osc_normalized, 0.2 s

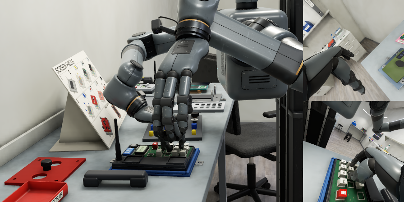R 287 159 42, -29 5 -96, -81 52 28, 9, tips 17 28 124, 25 63 125, 6 44 74, -13 40 66. L 283 597 248, -1 2 -100, -39 -92 -1, 96, tips 17 13 122, 29 -106 123, 6 -107 125, -18 -107 121. Base. Camera 297 1381 460, 4 -97 -23, -100 -2 -6

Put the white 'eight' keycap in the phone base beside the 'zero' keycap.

[0.000, 0.000, 0.000, 0.000, 0.000, 0.000, 0.87, -0.001, 0.006, 0.002, 0.000, 0.000, 0.000, 0.000, 0.000, 0.000, 0.000, 0.000, 0.000, 0.000, 0.000, 0.000, 0.000, 0.000, 0.000, -1.00, 0.000, 0.000, 0.000, 0.000, 0.000, 0.000, 0.000, 0.000, 0.000, 0.000, 0.000, 0.000, 0.000, 0.000, 0.000]
